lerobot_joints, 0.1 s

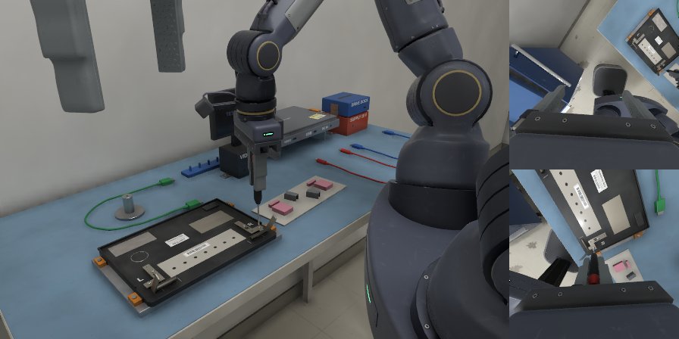R joints -1 26 19 120 -38 49 -165, 369 -133 126, 0 0 -100, 53 -85 0, 15. L joints -8 0 5 89 -20 95 12, 366 255 391, 0 0 -100, 0 -100 0, 110. Torso joints 570. Base. Camera 230 501 435, 20 -89 -40, -98 -21 -2
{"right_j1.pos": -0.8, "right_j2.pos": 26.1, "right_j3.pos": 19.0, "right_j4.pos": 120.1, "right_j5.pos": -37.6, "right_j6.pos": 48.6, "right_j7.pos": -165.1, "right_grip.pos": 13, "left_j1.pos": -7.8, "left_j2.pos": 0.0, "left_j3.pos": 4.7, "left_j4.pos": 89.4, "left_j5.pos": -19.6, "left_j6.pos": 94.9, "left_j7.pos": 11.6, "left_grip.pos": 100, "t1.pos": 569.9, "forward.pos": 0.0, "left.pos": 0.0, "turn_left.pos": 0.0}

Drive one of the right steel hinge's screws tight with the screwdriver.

{"right_j1.pos": -1.5, "right_j2.pos": 26.4, "right_j3.pos": 17.8, "right_j4.pos": 120.2, "right_j5.pos": -37.4, "right_j6.pos": 48.0, "right_j7.pos": -161.6, "right_grip.pos": 0, "left_j1.pos": -7.8, "left_j2.pos": 0.0, "left_j3.pos": 4.7, "left_j4.pos": 89.3, "left_j5.pos": -19.6, "left_j6.pos": 95.0, "left_j7.pos": 11.6, "left_grip.pos": 100, "t1.pos": 569.8, "forward.pos": -0.1, "left.pos": 0.0, "turn_left.pos": 0.0}
